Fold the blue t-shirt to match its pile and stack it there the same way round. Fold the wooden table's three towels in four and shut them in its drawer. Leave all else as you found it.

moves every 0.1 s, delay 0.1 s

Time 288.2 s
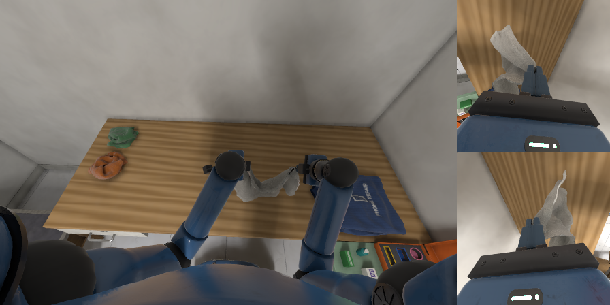C554 R564654339495584554490554416003e553658248 L506654343516583553504446584004e458655264 E503554

R482496505502499501500 L466495503502499500500
R481496505502499502500 L466496504
R481495504501499502500 L466496504501500499500
R482495504501499501500 L465496504501499499500
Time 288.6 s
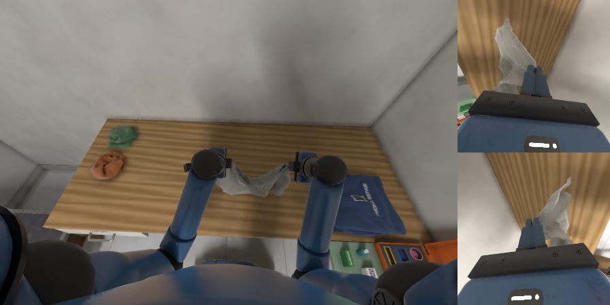C554 R556652341493583556490555417003e553658249 L491652345516582555502444583004e452657261 E503554

R482496504502499501500 L465496503
R481496504502499502500 L466495503502499500500
R482496504 L468496504
R485496504501499501500 L471496503501500499500
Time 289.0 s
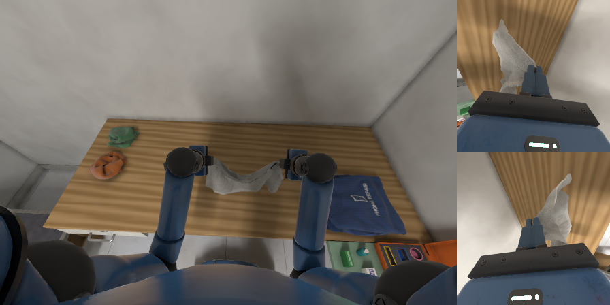C554 R548651343491581558491557418003e552658250 L476650347516581556500443582004e448657258 E503554

R488496503501499501500 L476497502
R491497502501499501500 L483498502501499500500
L491498502
R499499500 L498499500
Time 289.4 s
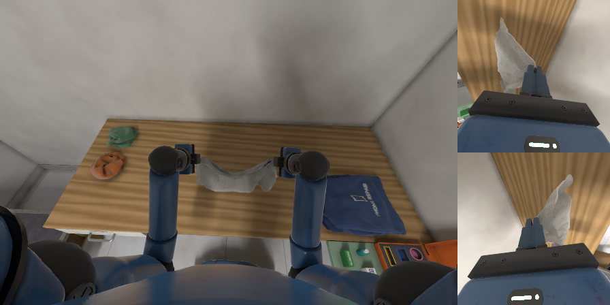C554 R543649344489581558492558419003e551657252 L467650348517580557499442582004e446658257 E503554

hold
R500500500
hold
hold
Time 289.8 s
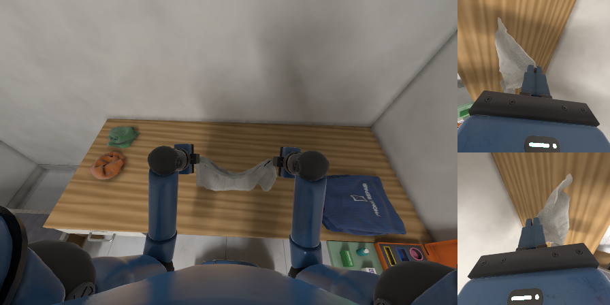C554 R542649344489580558492558419003e551657252 L467649348517580557499442581004e446658258 E503554

hold
hold
hold
hold
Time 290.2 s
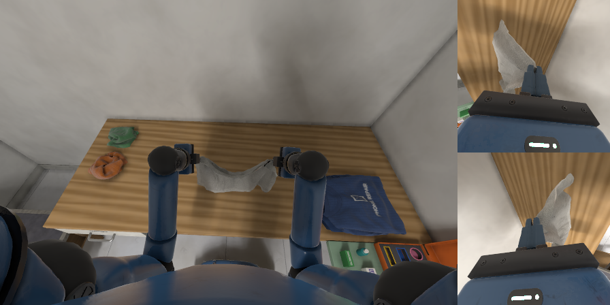C554 R542650344489581558492558419003e551657252 L467649348517580557499442582004e446658257 E503554

hold
hold
hold
hold
